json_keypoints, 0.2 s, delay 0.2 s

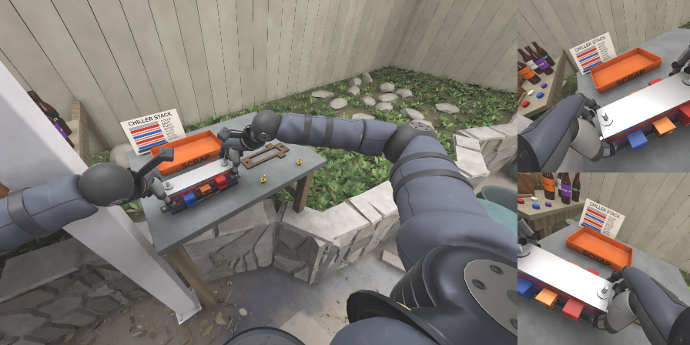R 579 -143 53, -3 29 -96, 99 17 2, 34, tips 15 14 124, 15 81 125, 7 45 62, -10 43 56, -22 42 51. L 550 44 53, 7 -29 -95, -98 -17 -2, 35, tips 15 -13 124, 15 -80 126, 6 -45 63, -10 -43 56, -22 -42 51. Base. Camera 126 -36 466, 66 -32 -69, -43 -90 0
{"right": {"points": [583.1, -177.0, 168.2, 552.5, -147.1, 52.9, 606.0, -138.0, 53.8], "thumb": [14.9, 14.0, 124.3], "index": [14.7, 81.5, 125.3], "middle": [6.6, 45.1, 62.4], "ring": [-9.8, 43.0, 55.7], "little": [-21.7, 41.5, 50.9]}, "left": {"points": [542.0, 78.7, 167.2, 523.3, 39.2, 52.2, 577.2, 48.8, 53.2], "thumb": [15.3, -12.9, 124.3], "index": [14.9, -80.5, 125.6], "middle": [6.3, -44.9, 63.1], "ring": [-10.3, -42.7, 56.1], "little": [-21.9, -41.7, 51.0]}, "base": [0.0, 0.0, 0.000]}

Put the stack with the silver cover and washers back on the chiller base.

{"right": {"points": [581.8, -178.6, 175.8, 547.9, -149.3, 60.4, 608.1, -139.0, 61.4], "thumb": [14.8, 8.7, 124.4], "index": [14.4, 86.4, 125.3], "middle": [6.6, 45.1, 62.3], "ring": [-9.9, 43.3, 55.5], "little": [-21.0, 40.6, 51.6]}, "left": {"points": [540.4, 78.2, 178.4, 518.8, 38.2, 63.3, 578.6, 48.9, 64.4], "thumb": [15.1, -8.6, 124.4], "index": [14.8, -85.3, 125.7], "ring": [-10.4, -43.0, 56.0], "little": [-21.5, -41.7, 50.9]}, "base": [-0.1, 0.0, 0.000]}
